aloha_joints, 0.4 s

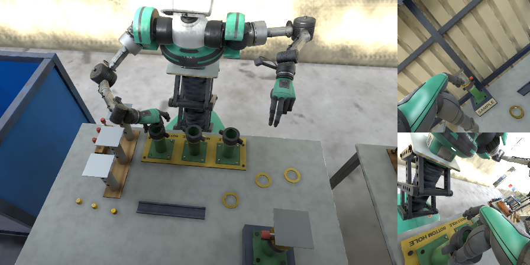R joints 61 40 -49 93 109 -98 -79, 425 -106 179, -11 15 -98, -61 77 18, 96, tips 15 -10 124, 24 101 125, 6 101 125, -10 40 66, -22 39 60. L joints 90 107 -65 129 75 -39 30, 491 370 392, 48 -4 -88, -87 8 -48, 95, tips 15 8 124, 23 -102 126, 6 -102 125, -10 -40 66, -22 -39 59. Torso joints 209. Base. Camera 1081 197 1074, -58 -9 -81, -14 99 -1
[1.570, 1.860, -1.127, 2.253, 1.305, -0.688, 0.522, 0.99, 0.015, 0.008, 0.124, 0.023, -0.102, 0.126, 0.006, -0.102, 0.125, -0.010, -0.040, 0.066, -0.022, -0.039, 0.059, 1.061, 0.694, -0.857, 1.628, 1.908, -1.709, -1.382, 1.00, 0.015, -0.010, 0.124, 0.024, 0.101, 0.125, 0.006, 0.101, 0.125, -0.010, 0.040, 0.066, -0.022, 0.039, 0.060, 0.209, 0.000, 0.000, 0.000]

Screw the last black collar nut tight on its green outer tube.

[1.570, 1.861, -1.128, 2.252, 1.306, -0.687, 0.521, 0.99, 0.016, 0.008, 0.124, 0.023, -0.102, 0.126, 0.005, -0.101, 0.125, -0.010, -0.040, 0.066, -0.022, -0.039, 0.059, 1.158, 0.621, -0.925, 1.582, 1.771, -1.745, -1.379, 0.97, 0.015, -0.008, 0.124, 0.024, 0.101, 0.125, 0.006, 0.100, 0.125, -0.010, 0.040, 0.066, -0.021, 0.039, 0.060, 0.209, 0.000, 0.000, 0.000]
